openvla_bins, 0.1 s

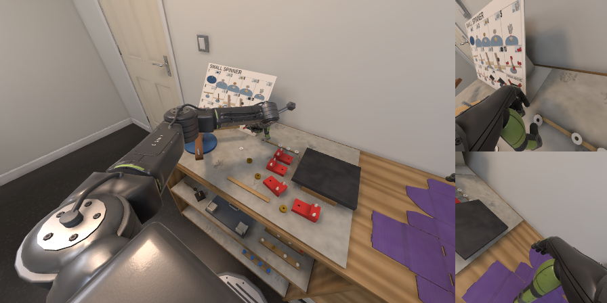R 534 103 334, 0 72 69, 45 -62 65, 96, tips 15 -12 123, 21 106 124, 4 106 125, -13 107 122, -28 104 102. L 178 -84 744, 27 63 72, 31 66 -69, 22, tips 17 -21 107, 17 -73 107, 6 -44 74, -10 -40 66, -22 -39 60. Base. Head 35 44. Camera 514, 0 -72 -69

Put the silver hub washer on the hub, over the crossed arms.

128 128 128 128 128 128 255 128 128 128 128 128 128 128 128 128 128 128 128 128 128 128 128 131 130 131 113 106 59 128 128 128 128 128 128 128 128 128 128 128 128 128 128 128 128 128 128 128 128
